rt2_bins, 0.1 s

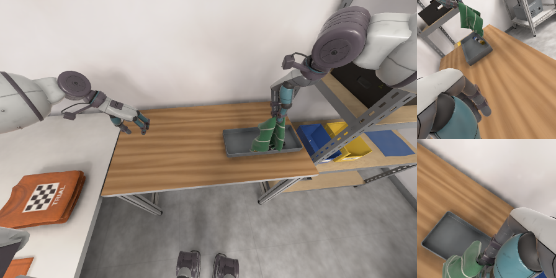R 573 -187 1057, -37 -8 -93, 90 21 -38, 0, tips 19 48 153, 28 63 155, 5 60 155. L 548 387 915, 1 0 -100, -20 98 0, 45, tips 21 -25 153, 30 -90 154, 6 -90 154. Camera 185 9 1435, 57 7 -82, 13 -99 0

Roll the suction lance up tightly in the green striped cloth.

0 128 128 128 128 128 128 255 128 128 128 128 128 128 128 128 128 128 128 128 128 128 128 159 128 128 128 128 128 128 128 128 128
